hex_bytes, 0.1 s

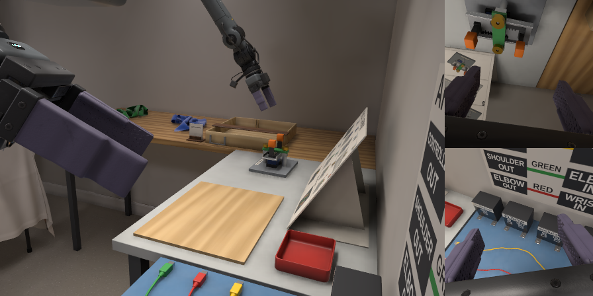R -72 85 266, 83 55 8, 15 -9 -98, 94. L 180 214 1328, 46 86 -22, 43 0 90, 94. Base. Camera 1263, 1 28 96, 100 -3 0

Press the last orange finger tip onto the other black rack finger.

done
